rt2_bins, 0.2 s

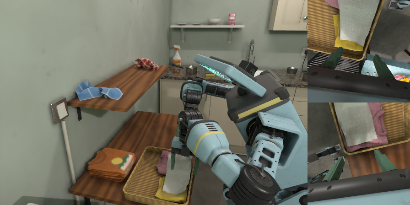R 403 120 931, 8 20 -98, 100 -2 8, 80. L 385 366 932, 5 13 -99, -100 1 -5, 80. Base. Camera 321 1062 1491, 24 -90 -37, -97 -26 -1

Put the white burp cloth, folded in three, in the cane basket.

0 133 106 141 123 132 130 70 132 132 143 126 130 128 69 128 128 128
